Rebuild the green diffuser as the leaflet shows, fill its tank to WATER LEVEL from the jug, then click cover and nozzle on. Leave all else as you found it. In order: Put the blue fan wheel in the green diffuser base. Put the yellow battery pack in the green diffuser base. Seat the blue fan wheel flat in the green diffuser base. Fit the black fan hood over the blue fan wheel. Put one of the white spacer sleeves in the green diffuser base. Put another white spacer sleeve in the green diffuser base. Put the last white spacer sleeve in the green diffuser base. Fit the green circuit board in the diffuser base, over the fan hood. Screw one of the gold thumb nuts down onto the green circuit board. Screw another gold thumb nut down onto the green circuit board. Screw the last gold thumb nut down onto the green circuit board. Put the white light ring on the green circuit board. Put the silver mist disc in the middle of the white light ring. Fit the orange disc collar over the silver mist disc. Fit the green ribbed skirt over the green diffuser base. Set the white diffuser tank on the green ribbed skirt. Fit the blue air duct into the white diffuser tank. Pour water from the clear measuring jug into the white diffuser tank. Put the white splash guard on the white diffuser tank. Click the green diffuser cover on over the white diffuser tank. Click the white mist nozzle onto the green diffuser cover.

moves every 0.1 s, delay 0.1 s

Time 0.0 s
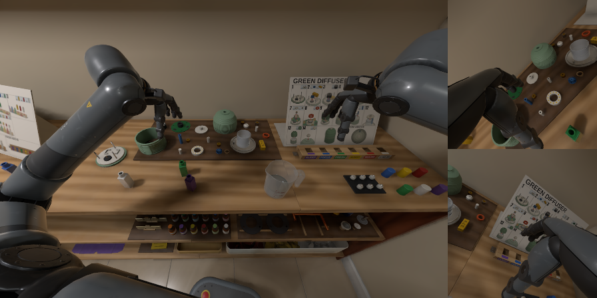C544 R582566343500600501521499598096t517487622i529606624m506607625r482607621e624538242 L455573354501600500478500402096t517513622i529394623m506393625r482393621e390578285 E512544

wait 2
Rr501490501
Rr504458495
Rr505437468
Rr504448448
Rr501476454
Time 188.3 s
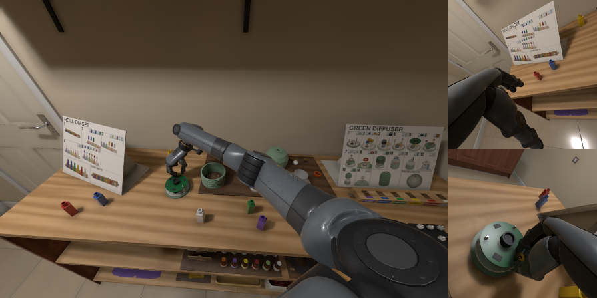C538 R444637376500600500409500458013t517530623i525561625m506557625r487540567e522578323 L363580267500600500542500409096t517513622i529394623m506393625r482393621e390592181 E475538

Rt501506499i500497499m500499499r500500499
Rt501508498i500495498m500498498r500500497
R500500501500502500500t501507499i500497499
R500500501500514500500t500507498i500497499r500500497
R500500500500527499500t500508498i500496499m500497499r500500497
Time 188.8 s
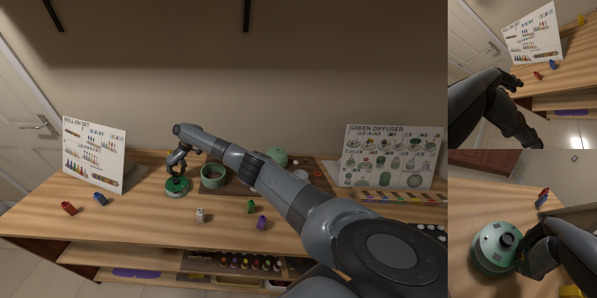C538 R444637376500600500408500462010t517531623i525560624m506556624r487540564e523578323 L363580267500600500542500409096t517513622i529394623m506393625r482393621e390592181 E475538

R501500499500534499500t501509498i500495499r500500497
R501501498500540500500t502509498m500495498r500500497e536527493
R500501498501546500500t502511497i499494498m500494497r500500497
R499501499501549500500
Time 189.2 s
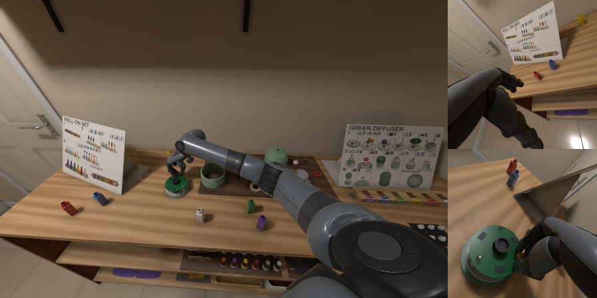C538 R444637376501600499401501517009t516532623i525560625m506557624r487540560e538587323 L363580267500600500542500409096t517513622i529394623m506393625r482393621e389592181 E475538

R499501499501550500500r500501498
R499501499501550500500
R499501499501551500500
R498501499501552499500r500501499
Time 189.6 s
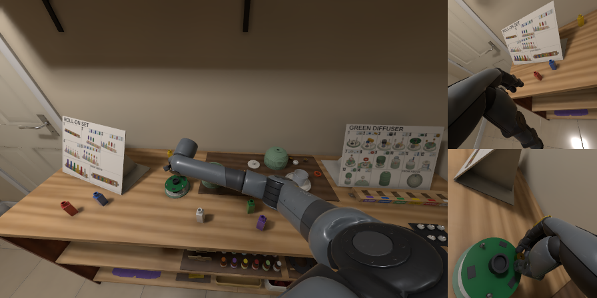C538 R444637376500600499440501580009t516532623i525559624m506556624r487541558e541596318 L363580267500600500542500409096t517513622i529394623m506393625r482393621e389592181 E475538

R498500499501551499500
R498500500501551499500
R499500500500551499500e450486491
R500500500500551498500
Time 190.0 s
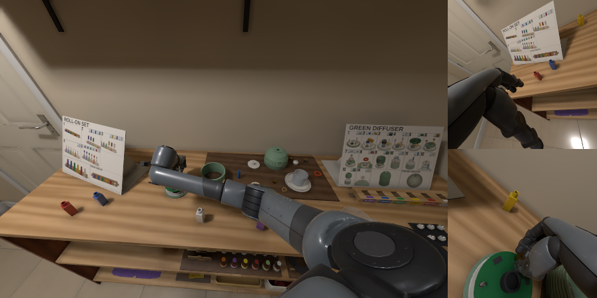C538 R443637376499600499514501599009t516532623i525559624m506556624r487542557e525599312 L363580267500600500542500409096t517513622i529394623m506393625r482393621e389592181 E475538

R500500500500549498500e444467490
R500500499501532498500
R500499499
R501499500500502500500t503509497m500496498r500501499
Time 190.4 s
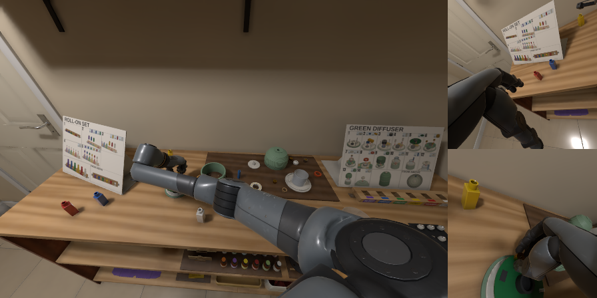C538 R443637376500600500565500576009t516532623i525559624m506556624r487542557e505588308 L363580267500600500542500409096t517513622i529394623m506393625r482393621e390592181 E475538

Rt503508498i500496499m500496499
Rt502506498i500497499m500497499
Rt500503500i500499500m500499500
Rt499500500i500500499m500501500r500499501
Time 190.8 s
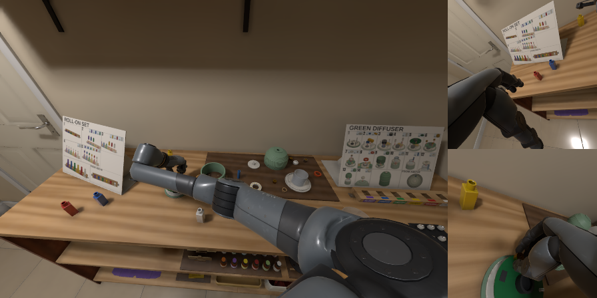C538 R443637376500600500566500575010t517532623i525560624m506556624r486543556e504588308 L363580267500600500542500409096t517513622i529394623m506393625r482393621e389592181 E475538

Rt499499500i500501500m500501500
Rt500499500i500502500m500502500
Rt500498499i500502500m500503499
Rt500498500i500502500
Rm500502500
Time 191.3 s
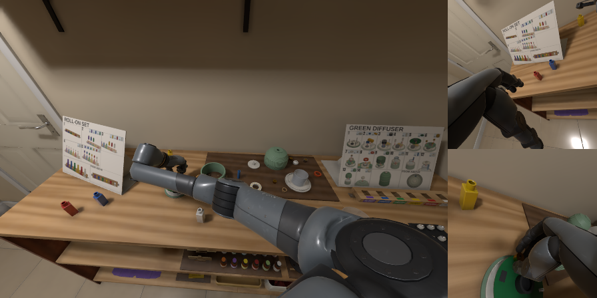C538 R443637376500600500566500575015t516529623i525562624m506559624r487542557e504588308 L363580267500600500542500409096t517513622i529394623m506393625r482393621e389592181 E475538

Rt500500501i500502500m500504500r500499503
Rm500504501r500499505
R500499499499498500500t501501500r500498506
R500496499499481500500r500500506
R500494500500461500500m500501500r500500504
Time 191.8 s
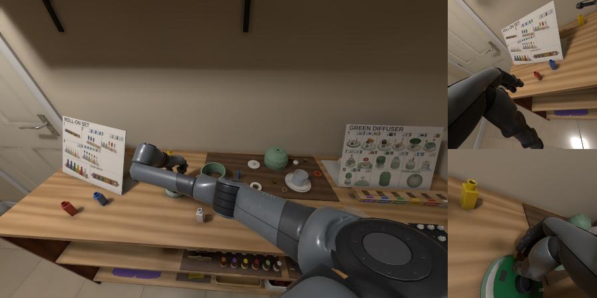C538 R443637376500600500565500576019t516529624i525564624m506564624r487540562e505588308 L363580267500600500542500409096t517513622i529394623m506393625r482393621e390592181 E475538

R502495500500451500500r500500503
R502496499500449501500
R501499499499448501500
R499502500499448501500
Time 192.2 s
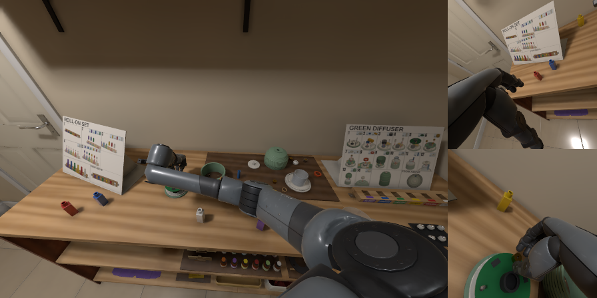C538 R443635376500600500493500600019t517529624i525564624m506564624r487540566e530598315 L363580267500600500542500409096t517513622i529394623m506393625r482393621e389592181 E475538

R499503500499449501500
R500501500500449501500
R501499500499449502500
R501498501499450502500
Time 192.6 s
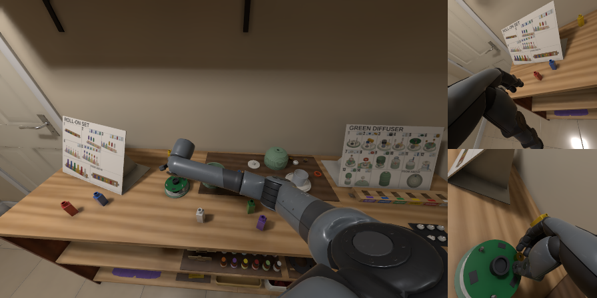C538 R444636375502600500425501566019t517529624i525564624m506564624r487540567e543594319 L363580267500600500542500409096t517513622i529394623m506393625r482393621e389592181 E475538

R501498502499451501500
R500499501499451501500
R499499501499456501500
R499500501499462501500
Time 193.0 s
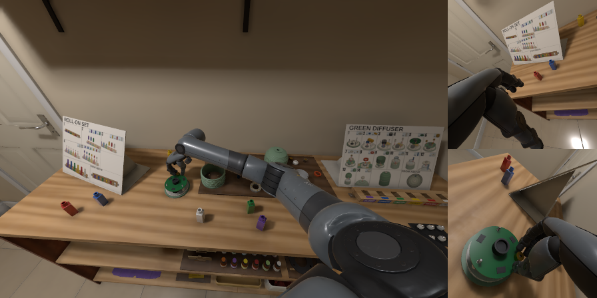C538 R444636376501600500400501498019t517529624i525564624m506564624r487540567e535584324 L363580267500600500542500409096t517513622i529394623m506393625r482393621e389592181 E475538

R499500500499467501500
R499501499499478501500
R500502499
R501502500
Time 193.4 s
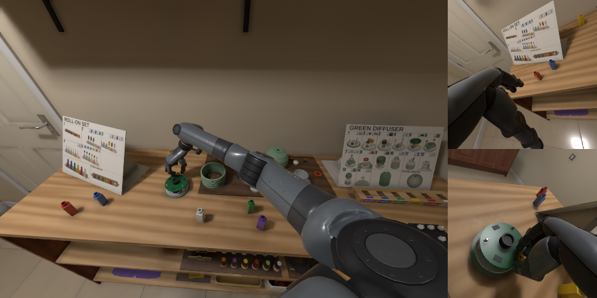C538 R444637376500600499409500458019t517529624i525564624m506564624r487540567e522578323 L363580267500600500542500409096t517513622i529394623m506393625r482393621e390592181 E475538

R501501501500500500500
hold
hold
hold
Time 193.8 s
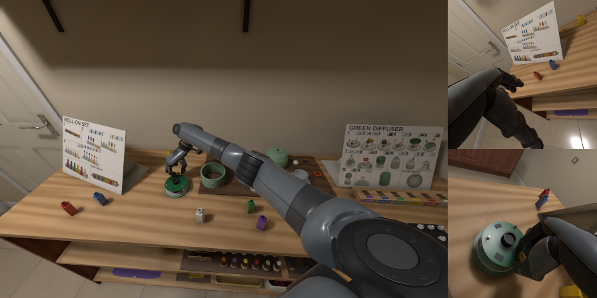C538 R444637376500600499409500458019t517529624i525564624m506564624r487540567e521577323 L363580267500600500542500409096t517513622i529394623m506393625r482393621e389592181 E475538

hold
Rt500504500i500497500m500496500
Rt500505500i500496500m500495500
Rt500505500i500496500
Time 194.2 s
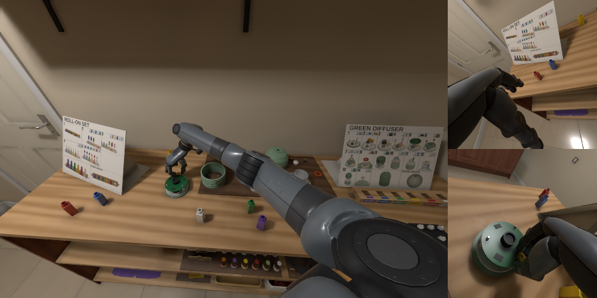C538 R444637376500600499409500458016t517531624i525563624m506563624r487540567e521577323 L363580267500600500542500409096t517513622i529394623m506393625r482393621e389592181 E475538

Rt500505500i500496500m500501500
Rt500503499i500499500m500498499
Rt501508497i500498499m500496498r500501498
Rt501509497i500497498m500494498r500500497
Ri500495498m500494498
R500500500500505500500r500500497
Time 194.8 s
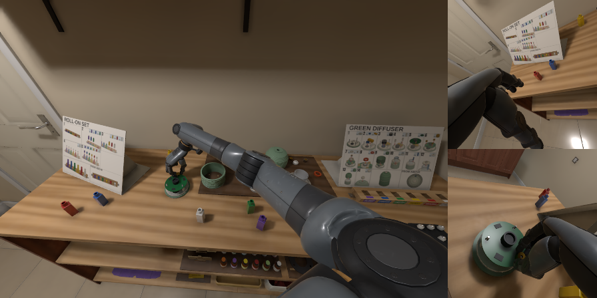C538 R444637376500600499409500458011t517534623i525561624m506561624r487541565e521577323 L363580267500600500542500409096t517513622i529394623m506393625r482393621e389592181 E475538

R500500499501519499500r500500497
R501500499501530499500r500500497
R501500498500535500500t501509497r500500497
R500501498500541500500t501511497m500495498e532527490
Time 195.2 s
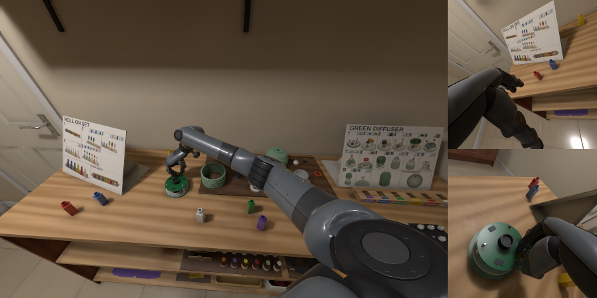C538 R444637376501600500401501489010t517534623i525560624m506560624r487540561e536586323 L363580267500600500542500409096t517513622i529394623m506393625r482393621e389592181 E475538

R499501498500547500500t502512496i500495499m500494498r500501497
R498500498501550500500
R498501499501551500500
R498501499501551500500m500493497r500501499
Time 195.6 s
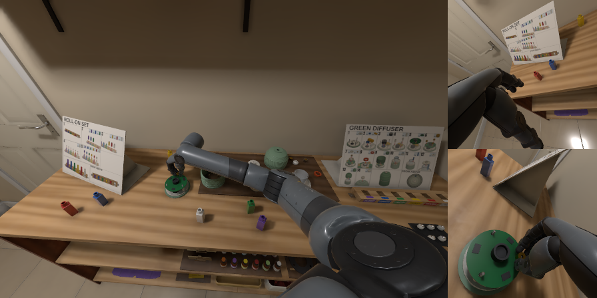C538 R443637375501600499417501556009t516535623i525560624m506560625r487541558e542596318 L363580267500600500542500409096t517513622i529394623m506393625r482393621e389592181 E475538

R498501500501551499500
R498501500501551499500
R498500501501551499500
R498500501500551499500e453491491
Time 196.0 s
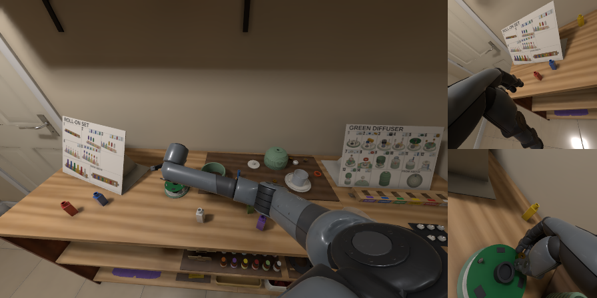C538 R443637376499600499481501598009t516534623i525560624m506560624r487542557e528600312 L363580267500600500542500409096t517513622i529394623m506393625r482393621e389592181 E475538

R499500501500551499500
R499500501501552498500e443472489
R499500500500545498500e447464491
R500499500500526498500
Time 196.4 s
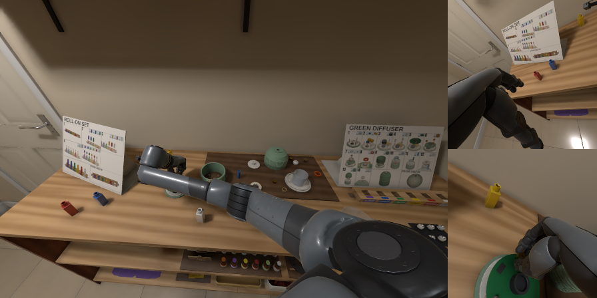C538 R442637376499600499547501588009t516534623i525559624m506560624r487542557e511593309 L363580267500600500542500409096t517513622i529394623m506393625r482393621e389592181 E475538

hold
Rt503509498i500496499m500495498r500501499
R502500500500500500500t503508498i500497499
R501500500t501505499i500498499m500497499
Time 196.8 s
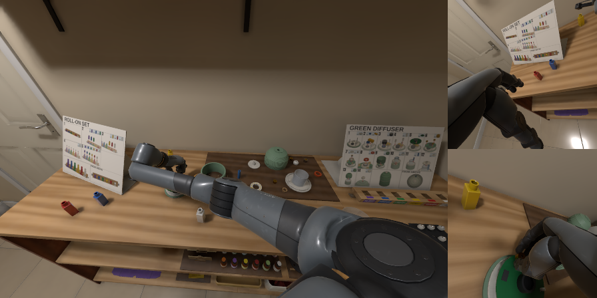C538 R443637376500600500566500575010t517534623i525560624m506560624r486543556e503587308 L363580267500600500542500409096t517513622i529394623m506393625r482393621e389592181 E475538

Rt499502500i500499500m500499500r500499501
Rt499500500i500501500m500501500
Rt499499500i500501500m500502500
Rt500499500i500502500m500502500
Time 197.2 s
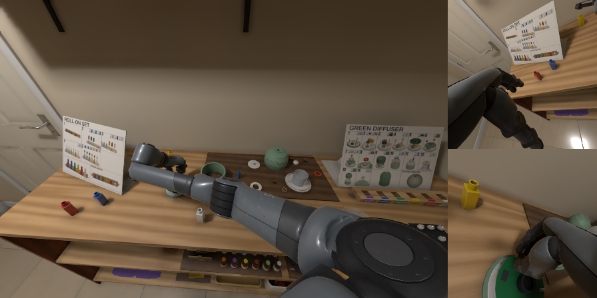C538 R443637376500600500566500575014t516532624i525562624m506562625r487542557e503587308 L363580267500600500542500409096t517513622i529394623m506393625r482393621e389592181 E475538

Rt500498499i500502500m500503500
Ri500502500
hold
Rr500500502
R500499500i500501500r500499505
R500498499500494500500t500499501r500498506
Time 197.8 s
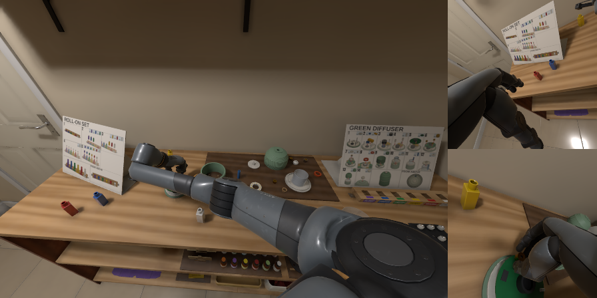C538 R443637376500600500566500575017t516530623i525564624m506564625r487542558e503587308 L363580267500600500542500409096t517513622i529394623m506393625r482393621e390592181 E475538

R500495499500476500500r500499506
R502492500500461501500r500500505
R503493500499453501500r500500503
R502497500499450500500e549518508
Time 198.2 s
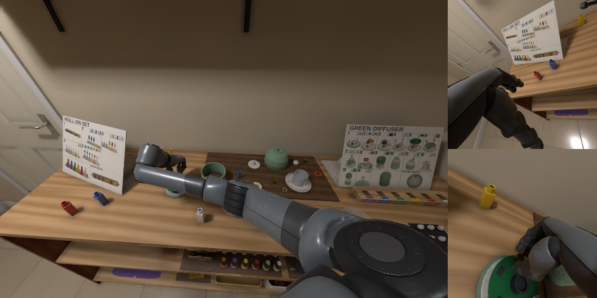C538 R443635376500600500529500596019t516529624i525564624m506564625r487540566e521596313 L363580267500600500542500409096t517513622i529394623m506393625r482393621e390592181 E475538

R501502499500449500500
R500504500500449501500
R501503500499449501500
R502501500499449501500
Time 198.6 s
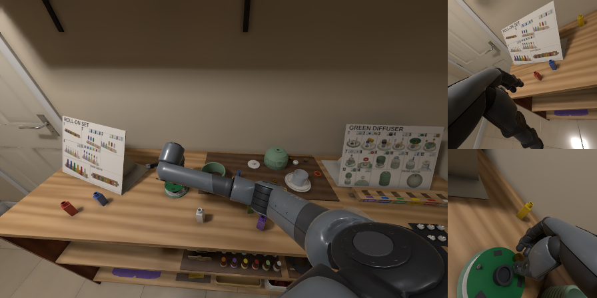C538 R443635376501600500454501589019t516529624i525564624m506564625r487540566e538598316 L363580267500600500542500409096t517513622i529394623m506393625r482393621e390592181 E475538

R501500501499449502500
R500499502499449502500
R500498502499451501500
R500498502499452501500
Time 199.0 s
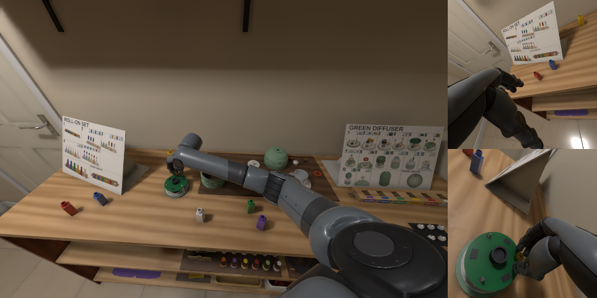C538 R443636376501600500408501540019t516529624i525564624m506564625r487540566e542593320 L363580267500600500542500409096t517513622i529394623m506393625r482393621e389592181 E475538

R500499501499457501500
R499500501499463501500
R499500500499467501500
R499501499499479501500
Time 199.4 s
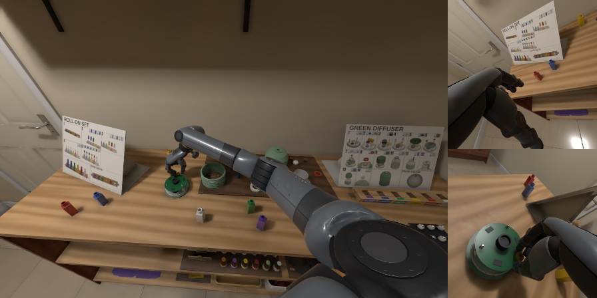C538 R443636376500600500405500470019t516529624i525564624m506564625r487540566e525579323 L363580267500600500542500409096t517513622i529394623m506393625r482393621e389592181 E475538

R500502499
R501502500
hold
hold
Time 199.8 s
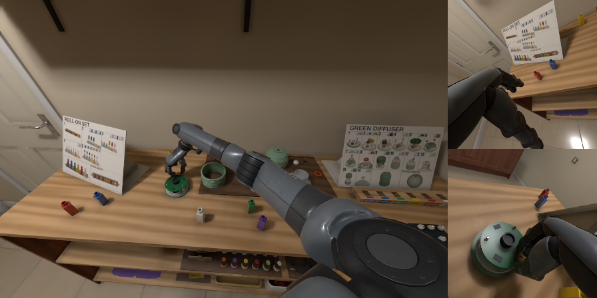C538 R443637376500600499409500458019t516529624i525564624m506564625r487540566e521578323 L363580267500600500542500409096t517513622i529394623m506393625r482393621e389592181 E475538

hold
hold
hold
R501500500500499500500t501505500i500496500m500495500
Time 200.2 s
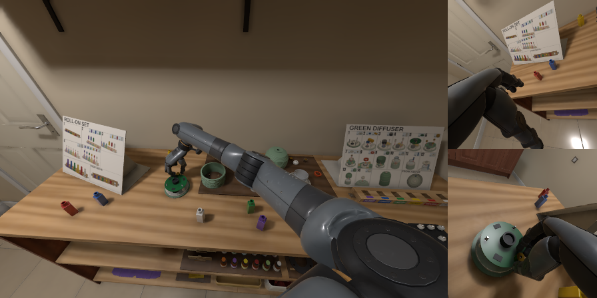C538 R443637376500600500409500458019t516529624i525564624m506564625r487540566e521578323 L363580267500600500542500409096t517513622i529394623m506393625r482393621e390592181 E475538

Rt501506500
Rt500506500i500495500m500495500
Rt500501500m500499500
Rt501506498i500498499m500498499
